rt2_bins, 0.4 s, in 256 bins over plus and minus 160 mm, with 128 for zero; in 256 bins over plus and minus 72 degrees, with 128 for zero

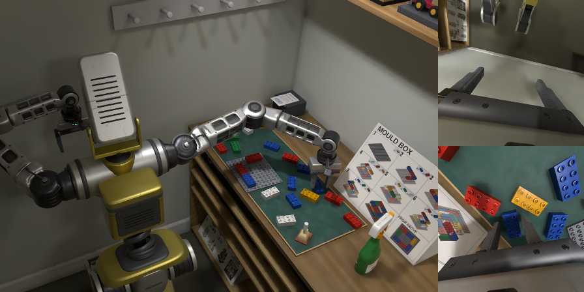R -128 -711 45, 0 0 -100, 37 93 0, 45. L 333 73 175, 0 0 -100, 0 100 0, 110. Base. Camera -1031 236 1216, 68 -38 -63, -46 -89 3

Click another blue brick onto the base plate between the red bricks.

0 128 128 117 128 128 128 152 128 128 128 128 128 128 0 128 128 128
